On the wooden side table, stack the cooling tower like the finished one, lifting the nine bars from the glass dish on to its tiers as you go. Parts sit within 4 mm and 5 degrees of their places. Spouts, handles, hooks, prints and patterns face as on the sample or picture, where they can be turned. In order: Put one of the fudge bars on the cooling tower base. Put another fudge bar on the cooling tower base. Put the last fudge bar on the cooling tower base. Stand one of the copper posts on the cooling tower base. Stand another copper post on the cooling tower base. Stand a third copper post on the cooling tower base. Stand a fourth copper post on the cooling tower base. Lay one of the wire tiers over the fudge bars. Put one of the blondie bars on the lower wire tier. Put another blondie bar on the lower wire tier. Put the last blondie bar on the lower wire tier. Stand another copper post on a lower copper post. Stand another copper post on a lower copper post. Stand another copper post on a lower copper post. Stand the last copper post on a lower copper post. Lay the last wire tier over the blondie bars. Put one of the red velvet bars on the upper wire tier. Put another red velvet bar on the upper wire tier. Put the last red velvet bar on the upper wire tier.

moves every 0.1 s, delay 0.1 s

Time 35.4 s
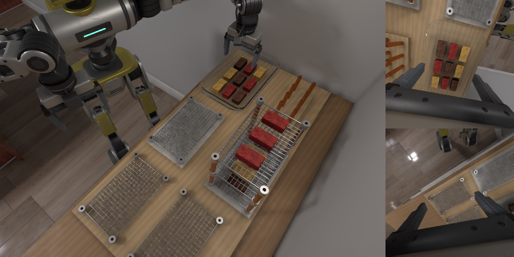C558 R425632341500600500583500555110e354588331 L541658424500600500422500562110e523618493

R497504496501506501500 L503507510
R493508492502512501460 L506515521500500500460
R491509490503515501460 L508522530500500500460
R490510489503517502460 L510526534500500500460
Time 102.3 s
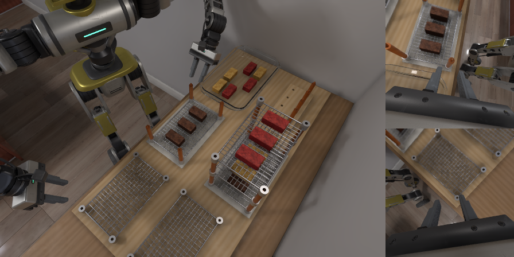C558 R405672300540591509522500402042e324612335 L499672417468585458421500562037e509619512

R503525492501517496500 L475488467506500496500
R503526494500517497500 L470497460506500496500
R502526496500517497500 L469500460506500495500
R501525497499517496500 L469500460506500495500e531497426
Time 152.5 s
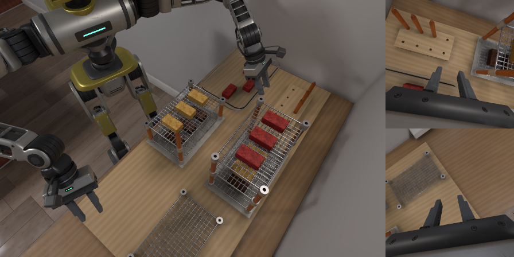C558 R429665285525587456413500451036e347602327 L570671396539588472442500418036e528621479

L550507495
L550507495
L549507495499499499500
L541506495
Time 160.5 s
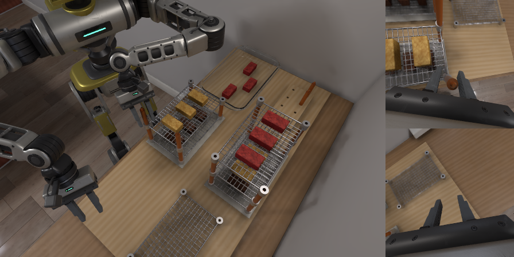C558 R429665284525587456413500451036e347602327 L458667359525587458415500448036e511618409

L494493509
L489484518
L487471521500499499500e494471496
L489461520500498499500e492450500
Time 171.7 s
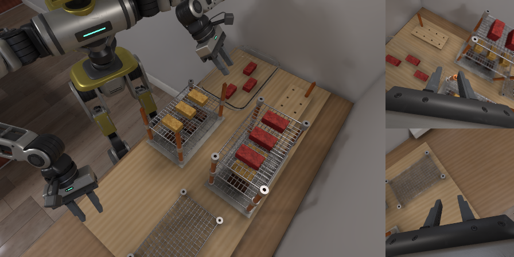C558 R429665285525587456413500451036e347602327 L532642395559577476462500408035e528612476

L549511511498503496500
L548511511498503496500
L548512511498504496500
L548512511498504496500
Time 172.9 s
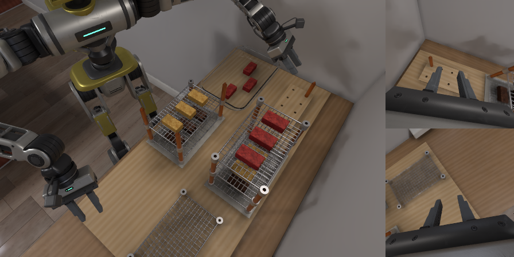C558 R429665285525587456413500451036e347602327 L597657409565565461449501414035e523619491

L546517509497503496500e508500485
L540525507498503497500e508502481
L532532506498503497500e508506480
L521533503498502497500e506506483
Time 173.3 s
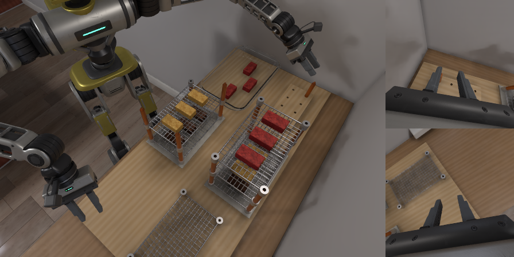C558 R429664284525586456413500451036e347602327 L614664413566561456445501417035e526620486

L510528501498502498500e503507488
L503516499
hold
hold
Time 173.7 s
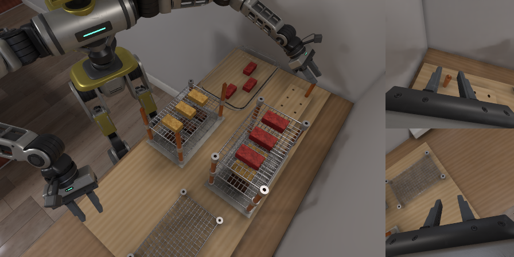C558 R429665285525587456413500451036e347602327 L620675414567558453442500418035e527623480

hold
L502508498
L504517496
L505525495
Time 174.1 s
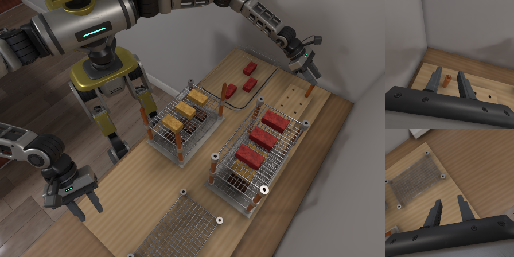C558 R429665285525587456413500451036e347602327 L621678413567558453442500418035e528623479

L506528495
L506525495
L506520496
L505515498
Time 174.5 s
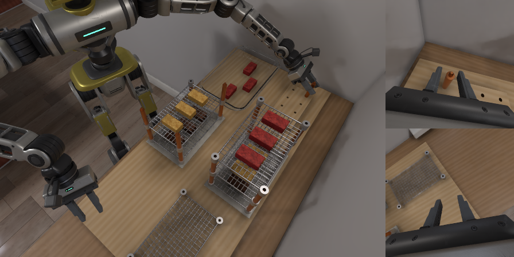C558 R429665284525587456413500451036e347602327 L624690411567558453442500418035e529631470

L503512499
L501507499
hold
hold
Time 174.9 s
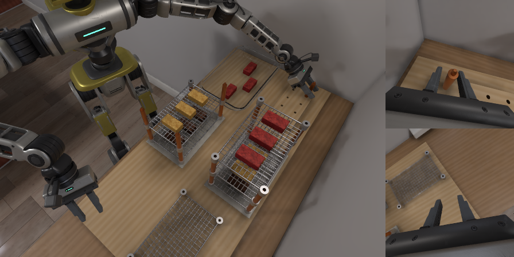C558 R429665284525587456413500451036e347602327 L624693410567558453442500418035e529634468

hold
hold
L500500500499500500464
hold
hold
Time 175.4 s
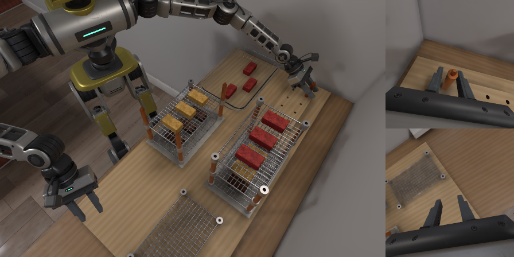C558 R429665284525587456413500451036e347602327 L624693410567557452442499418015e528635468

hold
L500500500
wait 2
L500488500
L498475500500502499500
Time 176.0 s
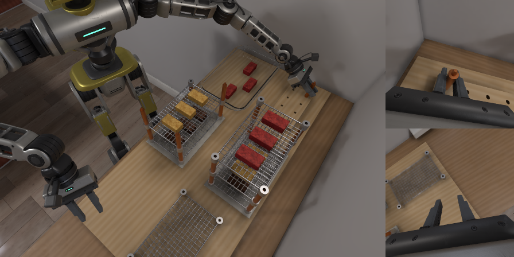C558 R429665284525587456413500451036e347602327 L624691410567557452442499418014e529633469

L490463499500507500500
L480458497500513500500
L467463496500517500500
L455472495500519500500
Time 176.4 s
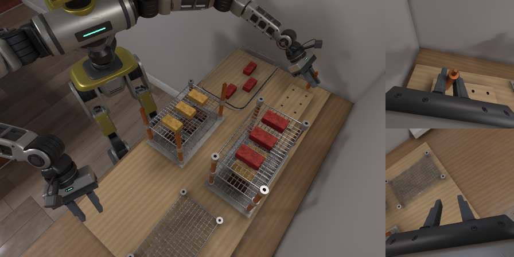C558 R429665284525587456413500451036e347602327 L616675410558557442429500429014e527625482

L448482494500519500500
L445490495500519500500
L444494495500519500500
L444494495500519501500
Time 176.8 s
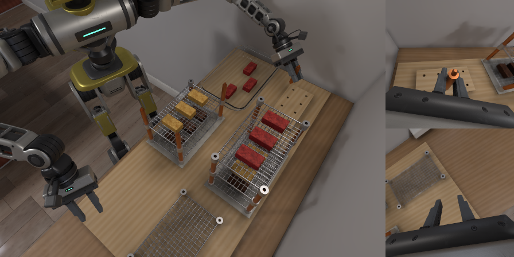C558 R429665284525587456413500451036e347602327 L592670408540557428412501452014e521620497

L443495495500519501500
L443495496500519500500
L443495496500519500500
L444495496500519500500e488499516
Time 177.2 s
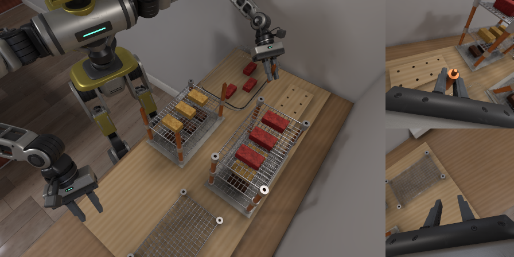C558 R429665285525587456413500451036e347602327 L568667407518558420402501478014e515617506

L444495497500519501500
L444495497500519501500
L443495498500520500500
L443495498500520500500
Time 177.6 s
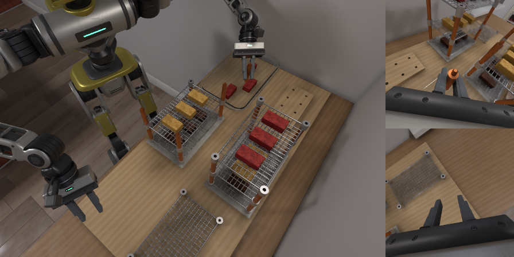C558 R429665284525587456413500451036e347602327 L543665406495558419400501507014e510616511

L444495498500519501500
L444495498500518501500
L444495499500519500500e496501505
L445495499500519500500e499503501
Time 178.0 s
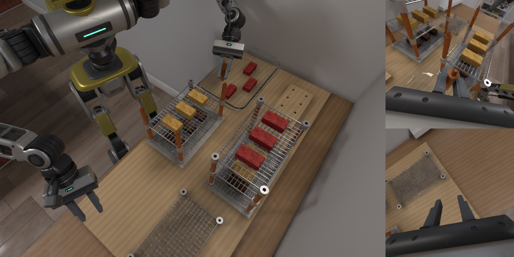C558 R429665284525587456413500451036e347602327 L518663406472558423406500534014e507616514

L446495499500518501500e501502500
L447495500500518501500
L456495500500515500500
L467497500500511500500
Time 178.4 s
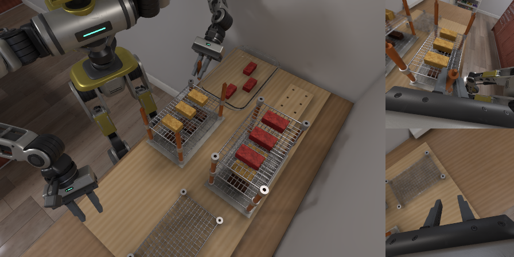C558 R429665284525587456413500451036e347602327 L495661406453558433418500557014e508616513

L483499500500506500500
L495499500
hold
hold
L501500500
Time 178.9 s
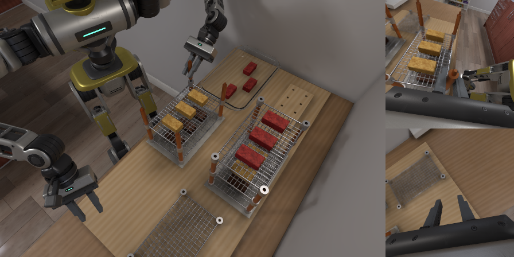C558 R429665284525587456413500451036e347602327 L491660406450558436421500562014e509616512

hold
L501501501499500501500
L501503501
L501505501
L500505501500501500500
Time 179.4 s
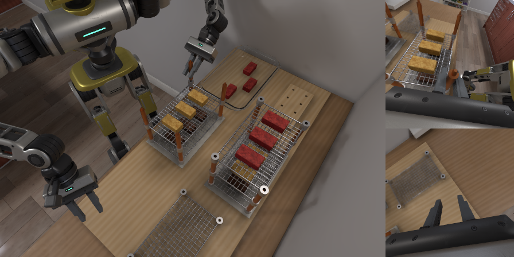C558 R429665285525587456413500451036e347602327 L491661407449557435421500562014e509616512

L500505500
L500505500
L500506500
L500506500
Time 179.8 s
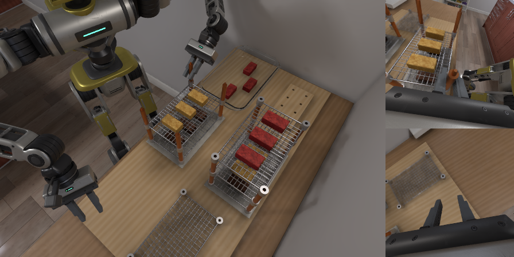C558 R429665284525587456413500451036e347602327 L491664407449557436422500562014e509616512

L500504500
hold
L500501500500500500521
hold
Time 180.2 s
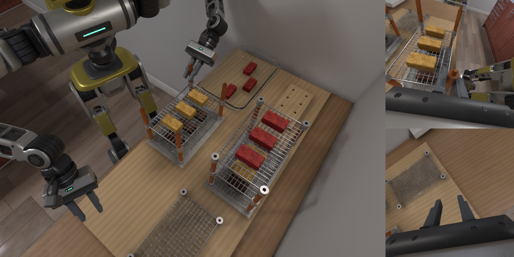C558 R429665284525587456413500451036e347602327 L491665407449557436422500562035e509616511

L500500500
hold
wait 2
R507508492 L505494507
R515516483500500500506 L512487515
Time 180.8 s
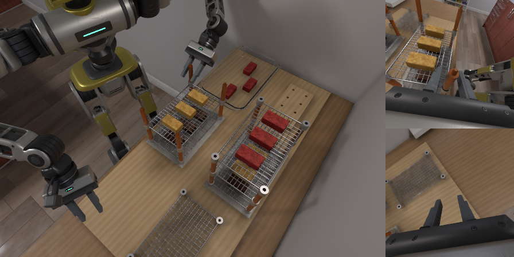C558 R430666283525587456413500451036e349603326 L492664408449557436422500562035e508616512

R521523476 L517479521
R524526472 L518472523502500499500
R526528470 L511466517506500495500
R526529470 L502464506511500492500e502500499
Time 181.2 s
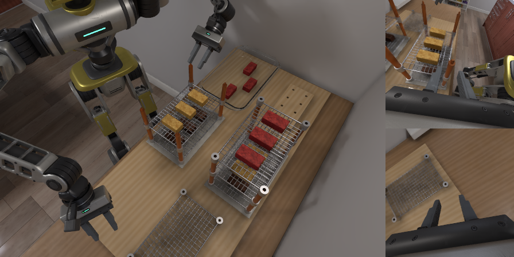C558 R440677271524587457413500451042e364610324 L499652417451561438422500562035e501614519

R524532472 L492469495514500490500e518504486
R522533474 L484478486514500490506e530503473
R516534482 L478489479513500490500
R508534490 L474498476513500490500
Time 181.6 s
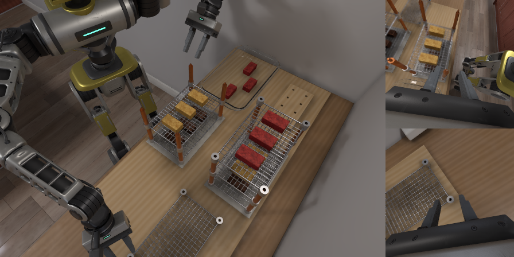C558 R449692260524587457413500451042e381622325 L493642411463580453422500562041e513616507

R503527495 L473502475513500491500
R501519498 L473502475513500491500
R500509500 L473502475513500490500
R500503500 L473502474513499490500
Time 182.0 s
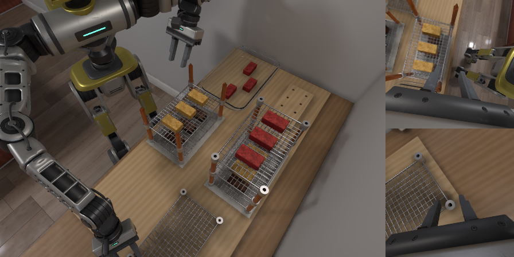C558 R450700259525587457413500451042e384629327 L481642401476592470422500562041e529618474

L473502475513499490500
L473502475513500490500
L474501476513500490500
L475501478512500491500e480475440
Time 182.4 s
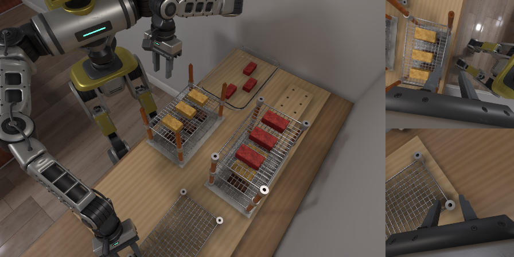C558 R450701259525587456413500451042e384629327 L469643390492599490421500562041e527612438

L480501483509500493500e481475459
L486500488507500495500e484482472
L493500494
hold
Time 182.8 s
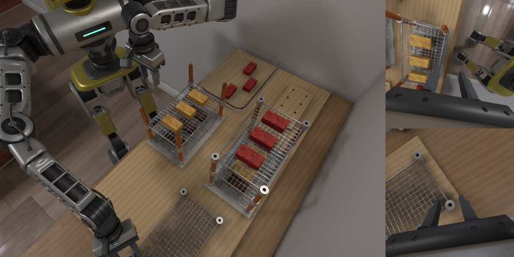C558 R450701259525587456413500451042e384629327 L462643384500600501421500561041e520604424

L500500500
hold
R500500500
R500500501500501500500
R500500501500501500460
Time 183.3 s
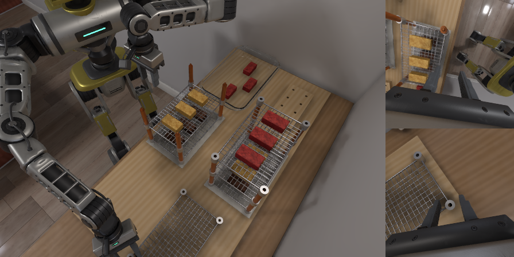C558 R450701259525587456413500451042e384629327 L462643384500600500421500562041e520604424

R500500500500500500460
R500500500500500501472
hold
R499500501
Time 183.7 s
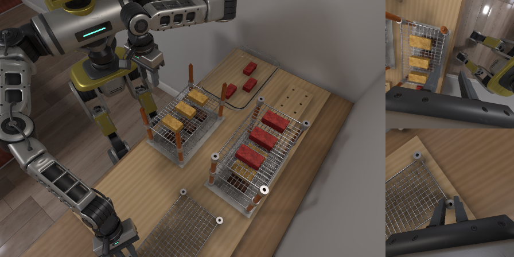C558 R450701259524587456412500452020e385629327 L462643384500600500421500562041e520604424

R490500507
R479499514
R470499521
R466499525e458480493
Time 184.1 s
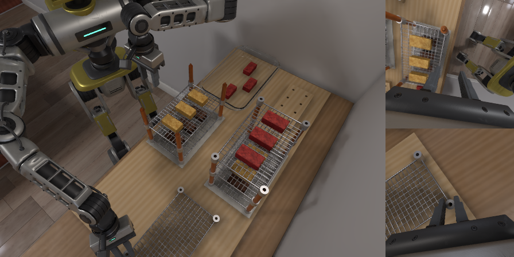C558 R444700264523587456412499452020e373624324 L462643384500600500421500562041e520604424

R464500526
R464500526
R464500526
R464499526
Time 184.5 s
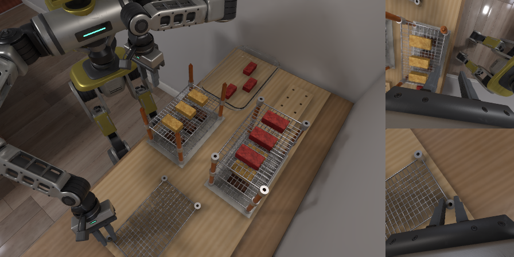C558 R428701275523587456412499452020e354618324 L462643384500600500421500562041e520604424

R463500526
R464500526
R464500526
R466500525
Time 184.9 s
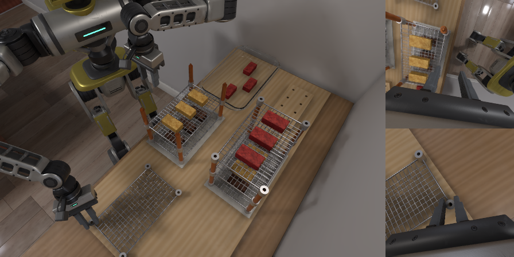C558 R412700287523587456412499452020e336618329 L462643384500600500421500562041e520604424

R471500520
R479500514
R489500508
hold
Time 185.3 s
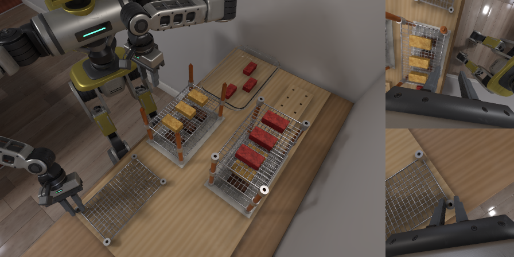C558 R401700295523587456412499452020e325619334 L462643384500600500421500562041e520604424

hold
hold
L493501488
L486501474
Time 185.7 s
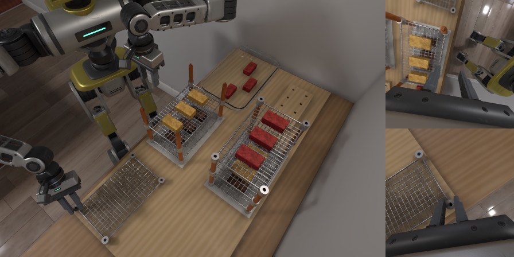C558 R400700296523587456412499452020e325619334 L461643382500600500421500562041e519604422

L481502464500501500500
L478503459
R500500500 L477503457500501500500
L477503456
